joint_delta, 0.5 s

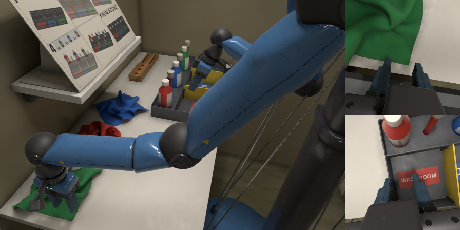R joints 15 -28 139 6 -90 -14, 331 -261 168, 37 0 -93, -1 -100 0, 36. L joints 9 27 62 0 -88 -99, 589 298 56, 1 0 -100, -100 0 -1, 40. Torso joints 767. Base. Camera 213 625 704, 17 -77 -62, -97 -24 3

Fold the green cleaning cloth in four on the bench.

L497550347501598503500 B500500500
